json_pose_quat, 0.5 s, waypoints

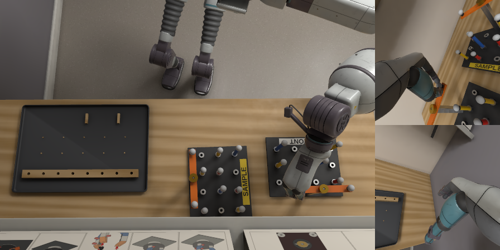R 734 -474 316, 0 0 -100, 98 -20 0, 119, tips 21 -14 152, 30 130 154, 6 130 155. L 679 515 174, 20 36 -91, -96 28 -10, 5, tips 21 -41 153, 24 -76 155, 9 -56 78. Camera 854 236 1154, -26 -7 -96, -29 96 0
{"right": {"position": [0.734, -0.474, 0.316], "rotation": [0.001, 0.775, 0.632, 0.001], "gripper": 0.119, "thumb": [0.021, -0.014, 0.152], "index": [0.030, 0.130, 0.154], "middle": [0.006, 0.130, 0.155]}, "left": {"position": [0.679, 0.515, 0.174], "rotation": [0.194, -0.595, 0.775, 0.086], "gripper": 0.005, "thumb": [0.021, -0.041, 0.153], "index": [0.024, -0.076, 0.155], "middle": [0.009, -0.056, 0.078]}}

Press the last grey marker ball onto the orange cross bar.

{"right": {"position": [0.735, -0.474, 0.316]}, "left": {"position": [0.677, 0.515, 0.204], "rotation": [0.194, -0.596, 0.775, 0.087], "gripper": 0.017, "thumb": [0.021, -0.031, 0.153], "index": [0.022, -0.085, 0.154], "middle": [0.009, -0.055, 0.084]}}
